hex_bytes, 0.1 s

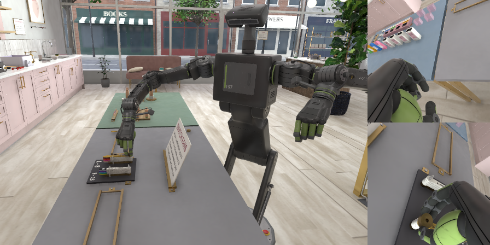R -237 500 1043, 0 100 0, -4 0 -100, 17, tips 14 31 124, 24 63 125, 6 62 124, -10 42 57, -22 41 52. L 371 294 707, 0 100 -1, 74 1 68, 8, tips 17 -30 107, 18 -64 108, 7 -43 74, -10 -40 66, -22 -39 60. Base. Camera 561, 1 32 95, 100 -2 0

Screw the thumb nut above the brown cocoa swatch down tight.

80E7FC7FF8088039A9FB48008008008047F47FE8008008007F48067FE800800800800800800800800800E98800800800800800800800800800800800800800800800800800800
